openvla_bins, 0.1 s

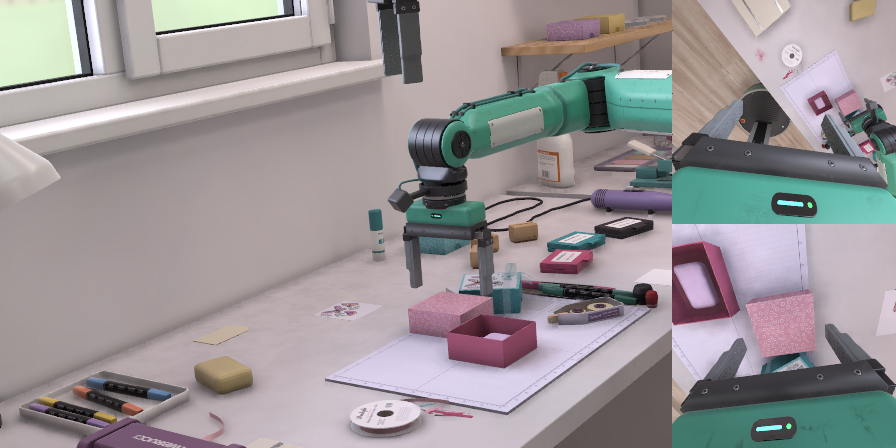R 169 88 1653, 9 97 21, -79 -6 61, 110. L 73 -173 1240, 10 97 22, -12 -20 97, 110. Camera 532, -10 -97 -22

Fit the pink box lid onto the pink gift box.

128 129 129 128 129 129 255 128 128 128 128 128 128 255
